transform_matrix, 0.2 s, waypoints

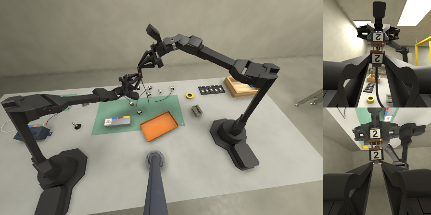R 378 -10 343, -2 91 -42, -100 0 3, 15. L 376 2 279, 3 -85 52, -100 -2 2, 24. Camera -90 -15 655, 55 -12 -83, -21 -98 0
right matrix: -0.025 -1.000 -0.017 0.378 -0.422 -0.005 0.906 -0.010 -0.906 0.030 -0.422 0.343; gripper: 0.015
left matrix: 0.008 -0.999 0.032 0.376 0.523 -0.023 -0.852 0.002 0.852 0.024 0.522 0.279; gripper: 0.024

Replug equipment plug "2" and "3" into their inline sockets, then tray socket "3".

right matrix: -0.026 -1.000 -0.017 0.378 -0.423 -0.005 0.906 -0.010 -0.906 0.031 -0.422 0.343; gripper: 0.010
left matrix: 0.010 -0.999 0.034 0.376 0.521 -0.024 -0.853 0.001 0.853 0.026 0.521 0.278; gripper: 0.014
